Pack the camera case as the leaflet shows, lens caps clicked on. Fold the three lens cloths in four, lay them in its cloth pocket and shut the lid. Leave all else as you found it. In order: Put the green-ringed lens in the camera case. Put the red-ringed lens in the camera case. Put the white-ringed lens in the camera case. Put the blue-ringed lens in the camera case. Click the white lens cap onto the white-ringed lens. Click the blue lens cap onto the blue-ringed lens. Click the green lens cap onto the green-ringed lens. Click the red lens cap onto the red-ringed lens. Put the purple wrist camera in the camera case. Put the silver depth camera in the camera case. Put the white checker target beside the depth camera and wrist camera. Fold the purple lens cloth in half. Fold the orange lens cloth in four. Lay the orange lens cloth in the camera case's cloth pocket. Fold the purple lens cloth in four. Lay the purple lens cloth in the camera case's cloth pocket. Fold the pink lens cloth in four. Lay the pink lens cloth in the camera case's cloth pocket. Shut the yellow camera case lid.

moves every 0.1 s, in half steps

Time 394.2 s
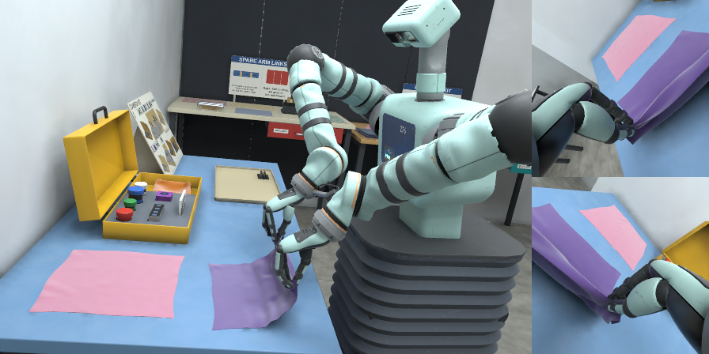C516 R521599477500600500401500488000t512533605i518541605m504540606e530504533 L527600429500600500599500511000t513470605i518458605m503461604e588513384

R527514506e492526497 L526514504
R525518506e495526495 L525518506e498510500
R523518505 L523520505e492508501
R523518505 L523518505e492508501
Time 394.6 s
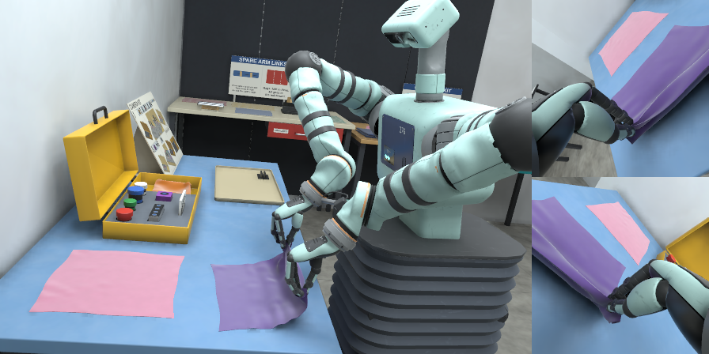C516 R526603478500600499401500488000t512533605i518541605m504540606e530508531 L531603430500600500599500511000t513470605i518458605m503461604e589515384

R525522506e495530493 L525520506
R523522505e488542500 L524520503
R522522505e495532495 L522522503
R522520505e501522490 L522520505
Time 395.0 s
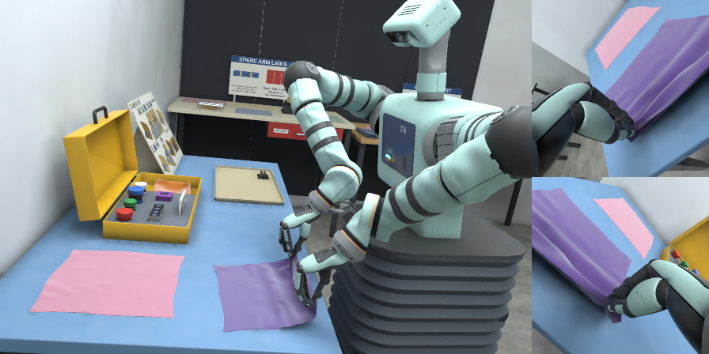C516 R531608479500600500401500488000t512533605i518541605m504540606e529515530 L536609430500600500599500511000t513470605i518458605m503461604e588518383

R520518505e499522494 L522518505
R518514504e496526497 L518514502
R514510504e496524499 L512510504
R510506503e493518505 L508504503
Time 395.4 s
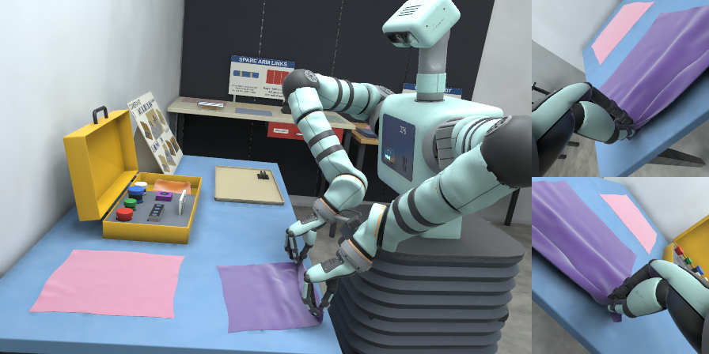C516 R535613479500600500401500488000t512533605i518541605m504540606e529520529 L540613431500600500599500511000t513470605i518458605m503461604e587520383

Re495514503 L506500503
hold
hold
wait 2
Rt502514495i499492497m500497498 Lt501487495i499507497m500500499
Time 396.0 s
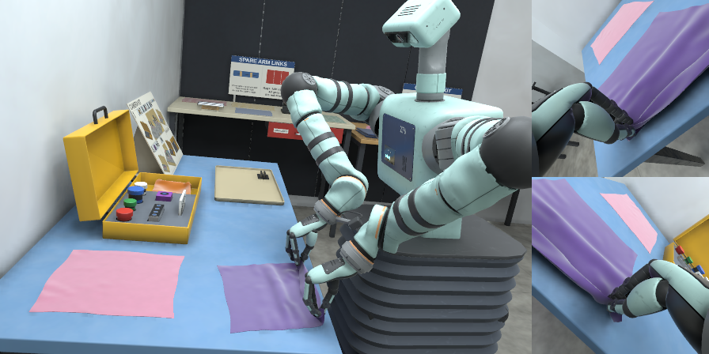C516 R535613479500600500401500488000t512533605i518541605m503540606e528521529 L541614431500600500599500511000t513470605i518458605m503461604e587521383

Rt501502498i500504500m500507500 Lt500498498i500497500m500491501
Rt501489499i500516500m500514500 Lt500509500i500485501m500485501
Rt501485499i499519501m500516500 Lt500514500i500481500m500483501
Rt500485500i499517500m500513500 Lt500514500i500483499m500486500
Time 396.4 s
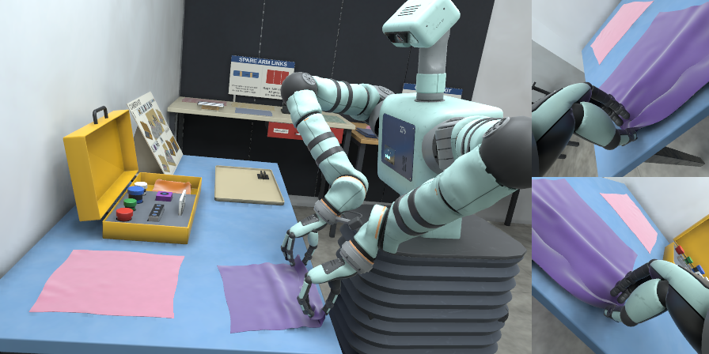C516 R535613479500600500401500488020t513522604i518556606m503554606e528521529 L541614431500600500599500511022t513478605i518443606m503445605e587521383

Ri499509499m500510500 Lt500507500i500492499m500491500
hold
Rt500499500m500503500
hold
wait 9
